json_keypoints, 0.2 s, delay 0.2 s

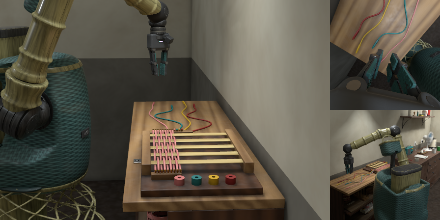R 416 240 156, 3 -5 -100, -78 -62 0, 22. Base. Camera 925 -1334 432, -28 92 -26, 96 29 0
{"arm": {"points": [412.3, 245.9, 276.0, 432.9, 253.5, 156.1, 400.0, 227.3, 156.2]}, "base": [0.0, 0.0, 0.000]}

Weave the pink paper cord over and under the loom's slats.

{"arm": {"points": [384.8, 265.6, 213.9, 406.9, 262.8, 94.2, 366.9, 250.0, 94.5]}, "base": [0.1, 0.0, 0.000]}
